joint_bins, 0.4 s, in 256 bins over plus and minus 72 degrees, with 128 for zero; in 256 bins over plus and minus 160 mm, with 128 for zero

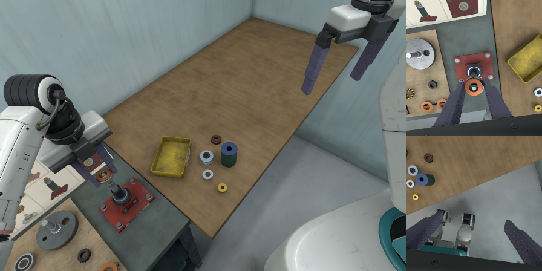R joints 151 27 -122 87 -39 97 -133, 410 -161 317, 0 0 -100, 0 -100 0, 128. L joints 129 67 -110 91 -75 106 -127, 433 427 187, 0 0 -100, 50 -87 0, 39. Torso joints 306. Base. Camera 95 249 658, 61 -16 -78, -31 -95 -6

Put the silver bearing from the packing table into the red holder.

128 128 128 128 128 128 128 255 121 132 126 134 124 120 129 58 128 128 128 128
